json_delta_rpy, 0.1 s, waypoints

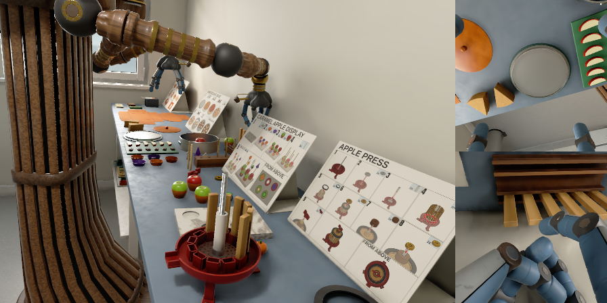R 695 284 181, 7 19 -98, 40 89 21, 0, tips 0 34 119, 27 0 179, 0 27 179, 18 0 148. L 216 601 286, 0 0 -100, 71 -71 0, 195, tips 0 110 179, 110 0 179, 0 -110 179, -110 0 179. Base. Camera 495 -1229 479, 5 96 -28, 100 -2 9

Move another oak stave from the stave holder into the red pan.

{"right": {"position": {"x": -0.5, "y": 1.0, "z": 0.6}, "rotation": {"roll": 0.0, "pitch": 0.1, "yaw": 0.0}, "grip": 0.01, "thumb": {"thumb_x": 0.0, "thumb_y": 0.0, "thumb_z": 2.2}, "index": {"index_x": -0.4, "index_y": 0.0, "index_z": 0.1}, "middle": {"middle_x": 0.1, "middle_y": 0.1, "middle_z": 0.0}, "ring": {"ring_x": 0.6, "ring_y": 0.0, "ring_z": -1.3}}, "left": {"position": {"x": -0.4, "y": -0.8, "z": 0.2}}, "base": {"forward": -0.2, "left": 0.3, "turn_left": 0.0}}
